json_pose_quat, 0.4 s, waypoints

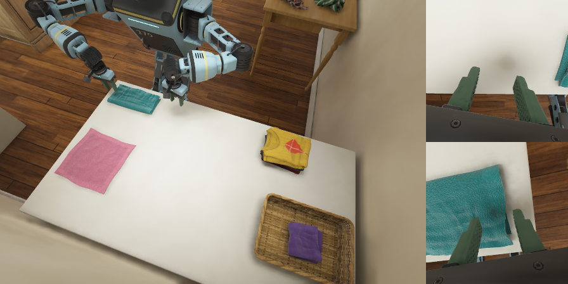R 434 -122 62, 0 8 -100, 2 -100 -8, 42. L 431 285 137, 0 -1 -100, -19 -98 1, 46. Base. Camera 1007 645 969, -45 -12 -88, -34 94 5
{"right": {"position": [0.434, -0.122, 0.062], "rotation": [0.040, -0.999, -0.012, 0.001], "gripper": 0.042}, "left": {"position": [0.431, 0.285, 0.137], "rotation": [0.003, 0.996, -0.093, 0.001], "gripper": 0.046}, "base": [0.000, 0.000, 0.000]}

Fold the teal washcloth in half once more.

{"right": {"position": [0.434, -0.121, 0.017], "rotation": [0.040, -0.999, -0.013, 0.001]}, "left": {"position": [0.431, 0.284, 0.136], "rotation": [0.003, 0.996, -0.094, 0.001]}}
